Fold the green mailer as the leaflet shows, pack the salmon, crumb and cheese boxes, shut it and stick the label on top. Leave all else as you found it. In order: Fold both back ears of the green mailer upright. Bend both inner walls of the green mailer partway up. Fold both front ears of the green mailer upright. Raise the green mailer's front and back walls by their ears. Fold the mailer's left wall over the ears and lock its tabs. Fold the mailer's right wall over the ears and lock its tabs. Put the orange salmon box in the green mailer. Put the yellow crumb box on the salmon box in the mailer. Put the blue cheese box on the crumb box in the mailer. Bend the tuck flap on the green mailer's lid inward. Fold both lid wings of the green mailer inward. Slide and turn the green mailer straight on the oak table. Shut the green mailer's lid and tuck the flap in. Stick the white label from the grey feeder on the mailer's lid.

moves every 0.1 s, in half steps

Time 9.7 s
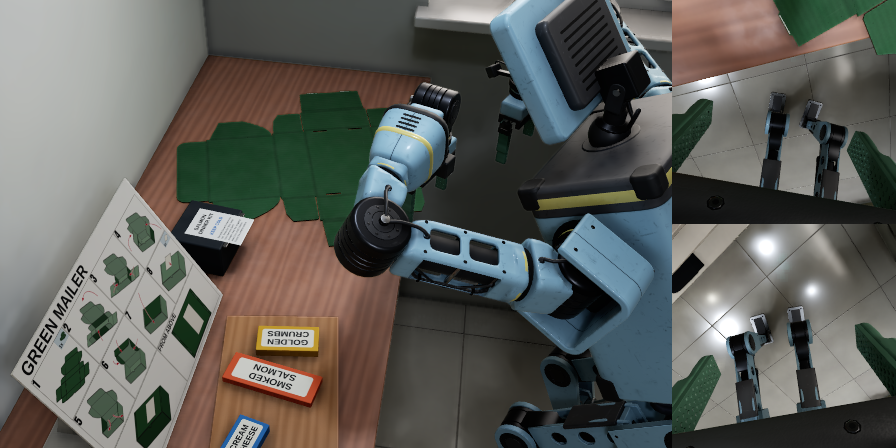C542 R594748593500600500560500580110e638705655 L544748548500600500559500581110e516704477

hold
R500496500e496508502 L500496500
R500486500e489514502 L500486500e495508506
R500474500e486512499 L500472500e493508510
R500462500502500501500e487504498 L500462500e496496509
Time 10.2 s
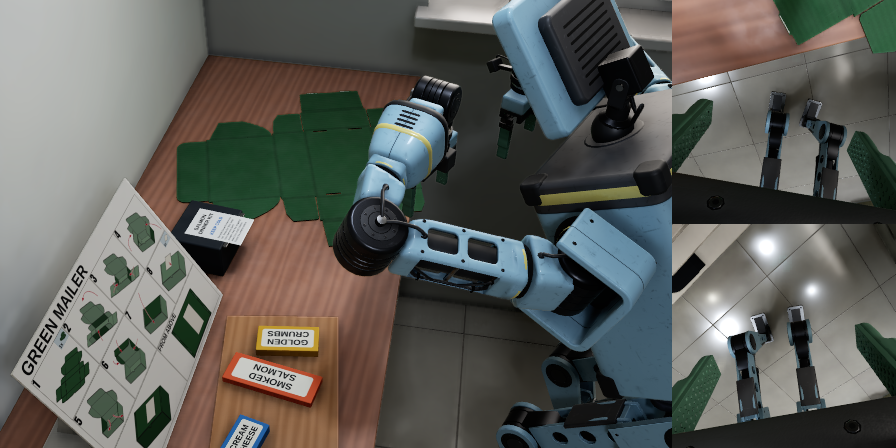C542 R594745593500600500560500580110e636707655 L544745548500600500559500581110e515705478

R500452500e485496494 L500452500502500501500e499486509
R500450500e489486495 L501452498e500480507
R500454500e494478495 L500454500e501472506
R500454500500500500500e496476495 L500454500e504468505
R500458500e498476496 L500458500e504470505
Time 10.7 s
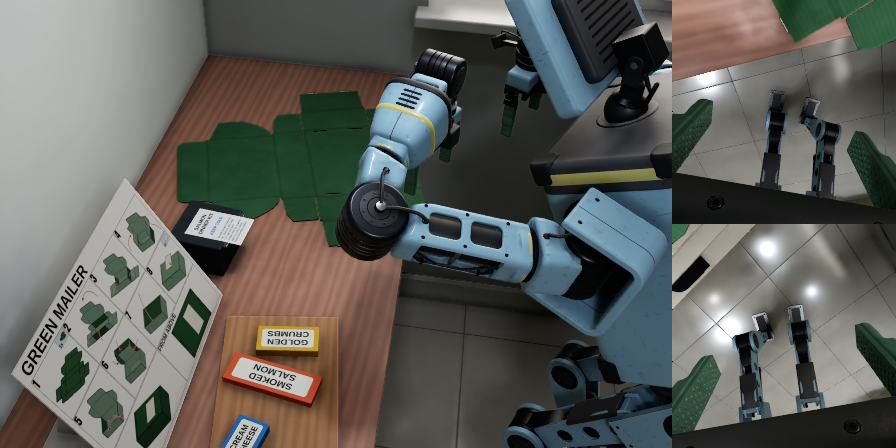C542 R594731593499600500560500580110e634702654 L544731548499600501559500581110e515699479

R500460500e499474494 L500460500e503470502
R500454500e500468493 L500454500e505464504
R500452500e500466493 L500450500e506462502
R500460500e502470494 L500460500e506468502
R500466500502500501500e504474495 L501468498e506472499
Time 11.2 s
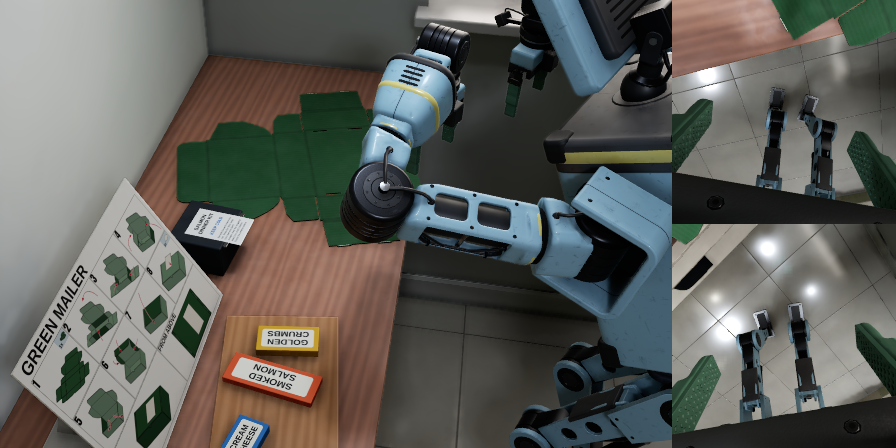C542 R594720593499600500560500580110e634694652 L544720548500600501559500581110e517690480

R500464500e505472494 L500464500500500503500e507470500
R501458498e507468490 L500456500e510464500
R501458498e510468490 L500458500500500500500e511464498
R500462500498500499500e513470489 L500464500e512466497
R499472502e515476489 L500474500498500499500e514472495
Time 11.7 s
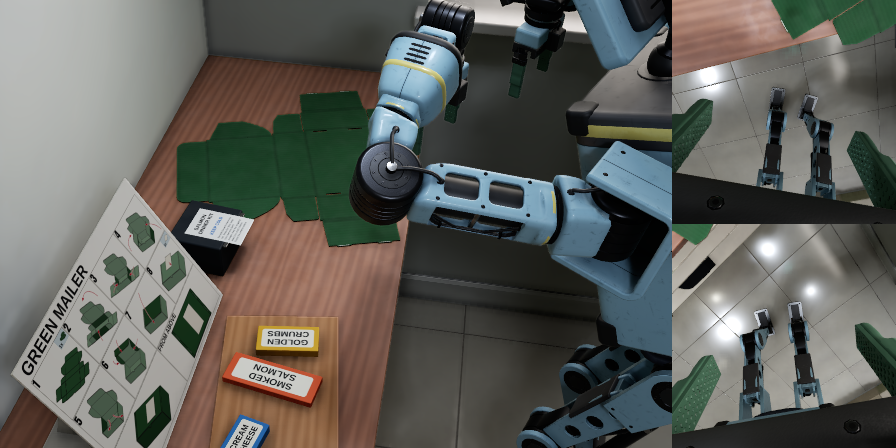C542 R594708593499600501560500580110e636686649 L544708547499600501559500581110e519681480

R496486502498500499500e509492491 L499488502500500497500e510490500
R497500500498500499500e501506496 L499500502500500497500e502508504
R500506500e496512499 L499506502e498514506
hold
hold
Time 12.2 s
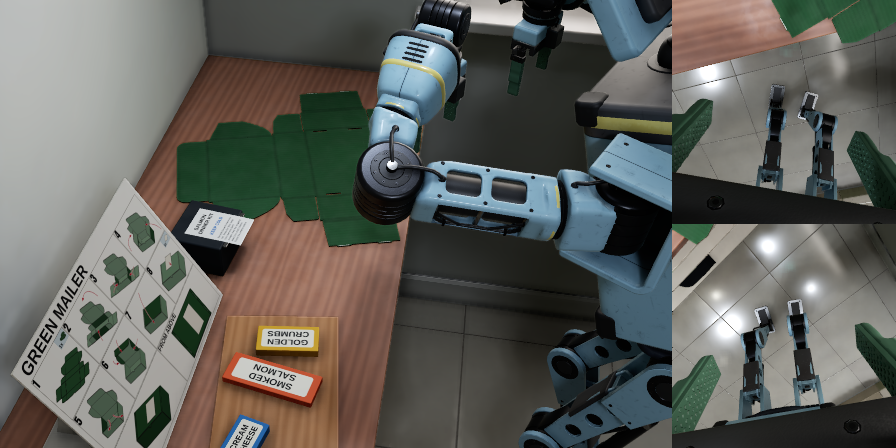C542 R594708593500600500560500580110e637686648 L544708548500600500559500581110e520681480

L501498498
B501500501
B505500508
B513499522
B522498536
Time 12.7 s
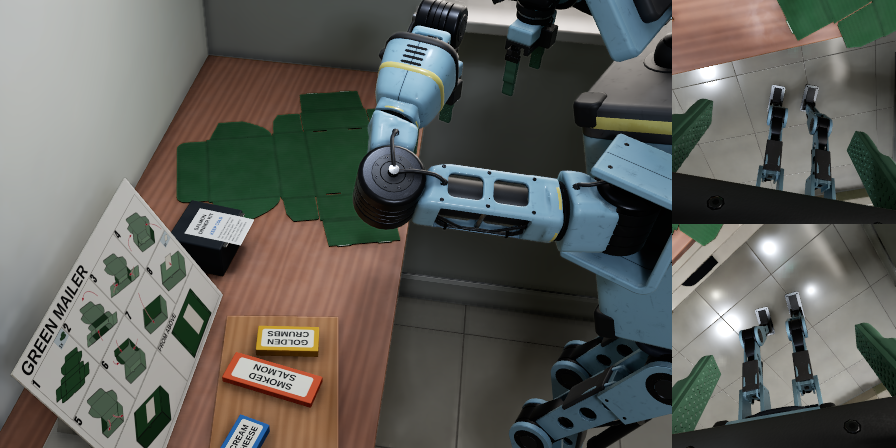C542 R591708593500600500557500582110e631686649 L542708546500600501556500583110e520681478

B531498549
B538498559
B542499567
B544499572
B545499574
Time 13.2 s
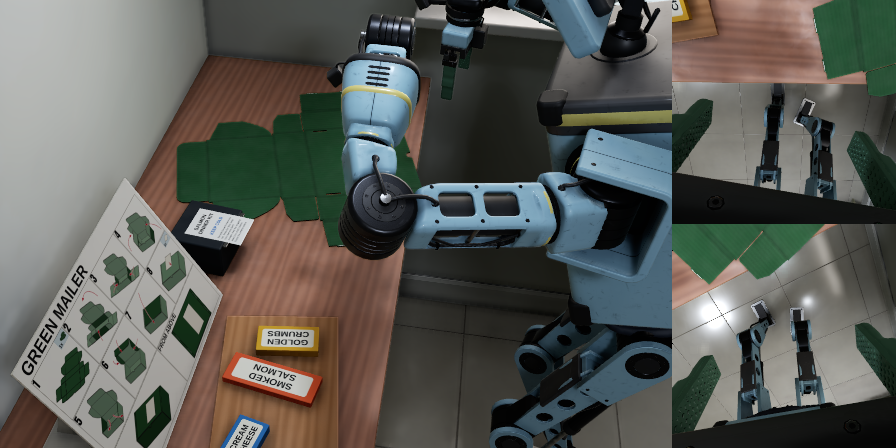C542 R555708589500600500535500594110e586686654 L520708531500600500534500594110e516681462

B545499573
B542499567
B537498559
B531498550
B523499538
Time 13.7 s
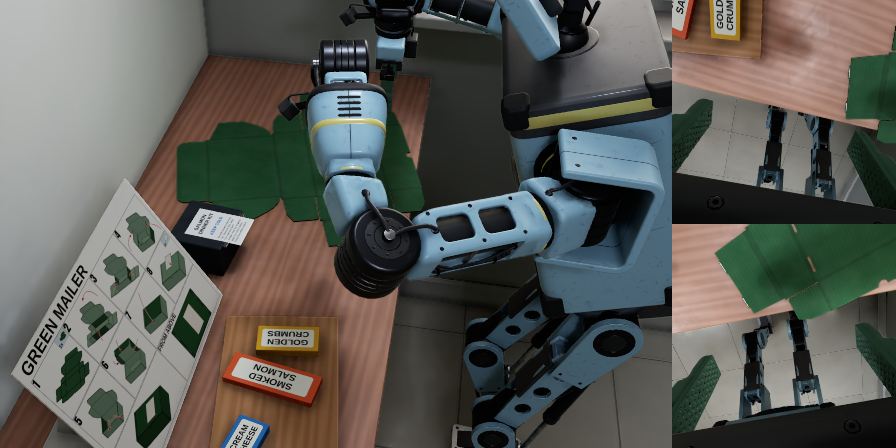C542 R524708578500600500513500599110e538686647 L503708514500600500512500599110e516681444

B514499524
B506500510
hold
hold
hold
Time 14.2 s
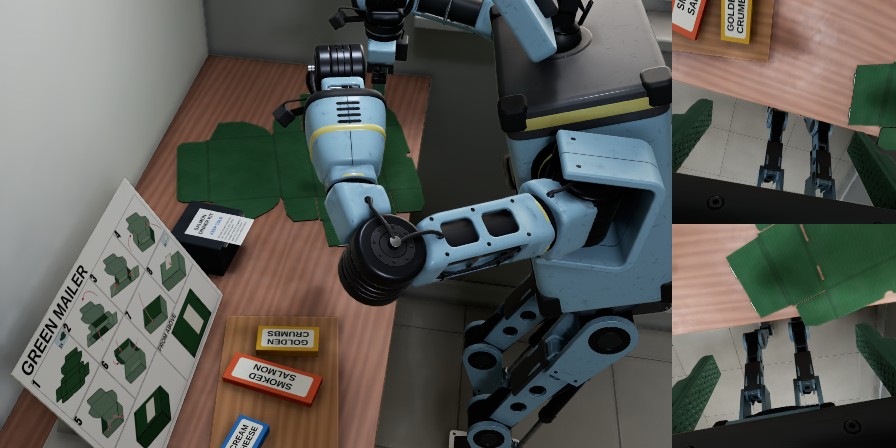C542 R521708576500600500510500599110e529686645 L502708511500600500509500600110e516681440

hold
hold
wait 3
R501500498
R502502497498502499500
R507502493496502495500
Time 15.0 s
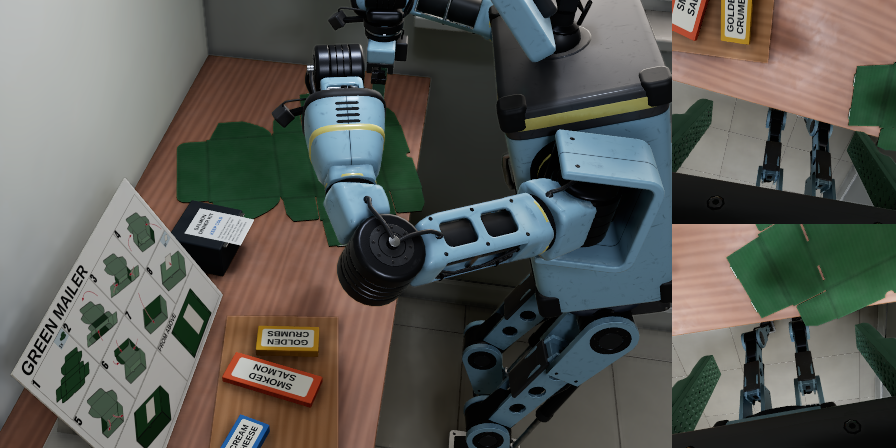C542 R521708575500600499511500599110e529686645 L502708511500600500509500600110e516681440

R511504488493502493500e502500504
R513504485490504490500e504498505
R517504483489508487500e504500508
R522506479488508486500e504500508
R526504474486510482500e504500508
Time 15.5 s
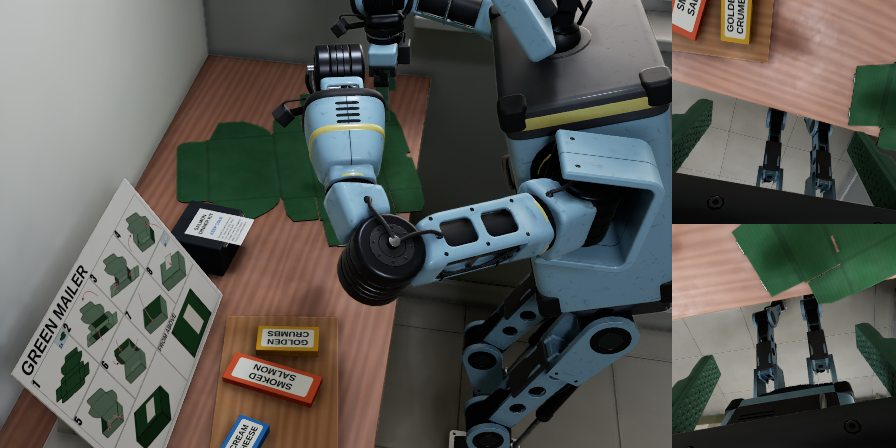C542 R526709571510599490516508598110e530686646 L502708511500600500509500600110e516681440

R531500471484512478500e504502508
R533498467482514477500e506502509
R537496465480516473500e506504509
R539492464481520469500e507504510
R538486461481522464500e506506512
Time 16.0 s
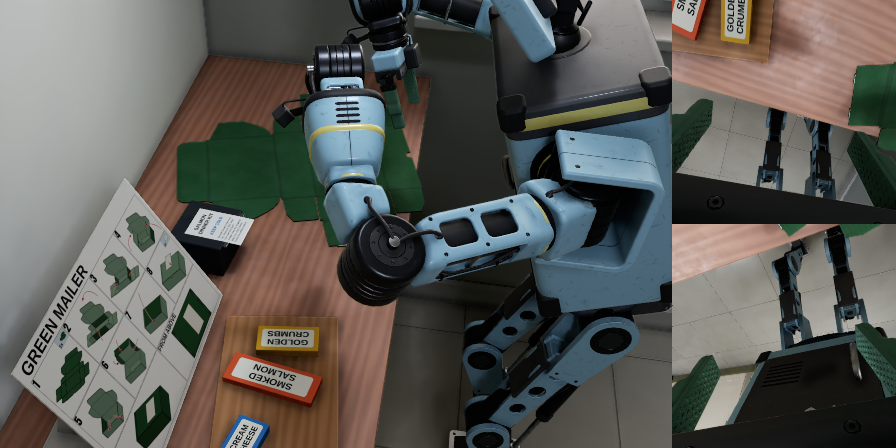C542 R535709562530591471533518592110e531687648 L502708511500600500509500600110e516681440

R539478456479526460500e508500513
R537474455479530458500e509504514
R533464455480530453500e509504514
R528456454480534449500e509504514
R518452454481536444500e511506515
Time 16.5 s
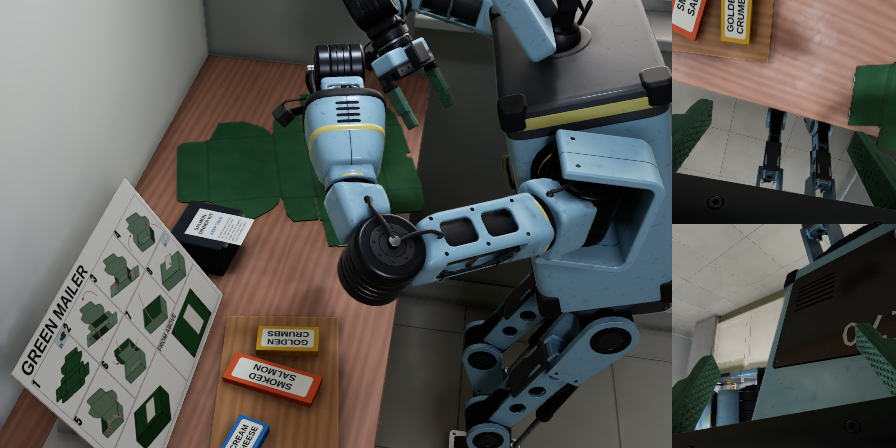C542 R544701550551566444565513575110e534687652 L502708511500600500509500600110e516681440

R507444456482538443500e511504515
R494440456484542437500e513504517
R482440460485544432500e513506517 L500502500
R465438463487546429500e513504517
R449442468489548426500e513506517
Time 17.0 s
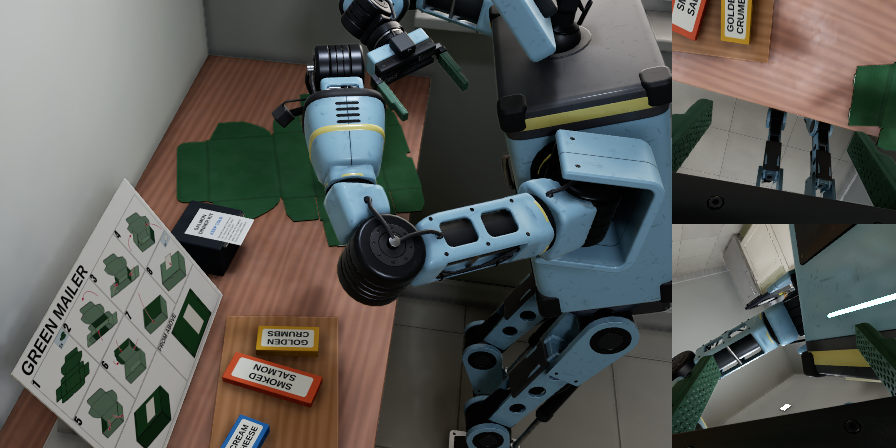C542 R542686539551529419586480547110e537688656 L502708511500600500509500600110e516681440

R432446475490548421500e514506518
R416456484490550419500e516506519
R401470493491550417500e516506519
R390488502492552415500e516506519
R382506513492554413500e517506517
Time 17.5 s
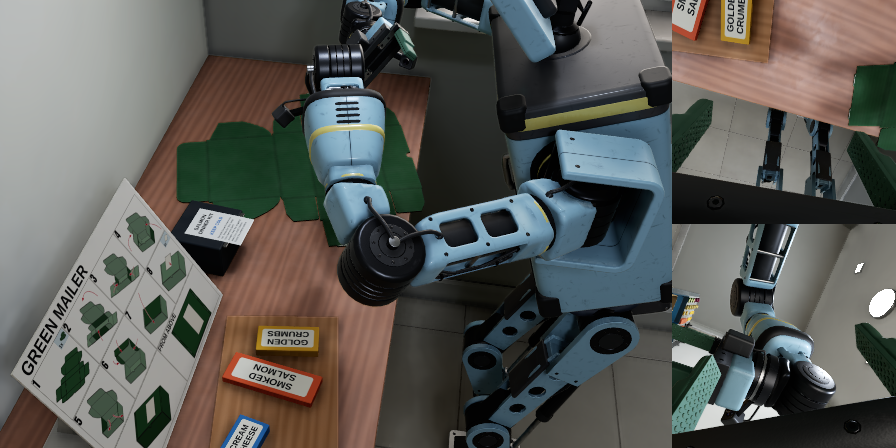C542 R517675535510492401556418512110e541689660 L502708511500600500509500600110e516681440

R378526525493554411500
R377546540494554409500
R381566552496556410500
R389586565496558413500
R398602579496560413500
